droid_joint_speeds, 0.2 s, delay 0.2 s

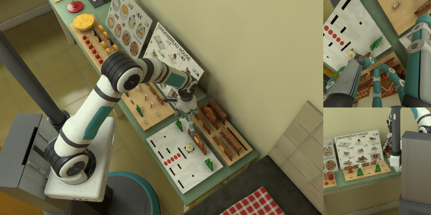R joints -44 45 99 -4 38 12, 451 370 145, 0 -6 -100, 81 58 -4, 17, tips 0 -17 146, 111 -36 130, 10 13 147, -10 13 147, -113 -37 129. Torso joints 865. Base. Camera 463 -302 1370, -9 50 -86, 99 9 -6

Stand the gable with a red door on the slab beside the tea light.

[0.17, 0.33, -0.80, 0.13, 0.42, -0.33, 0.89, 0.000, 0.000, 0.000, 0.000, 0.000, 0.000, 0.000, 0.000, 0.000, 0.000, 0.000, 0.000, 0.000, 0.000, 0.000, 0.000, 0.000, 0.000, 0.00]
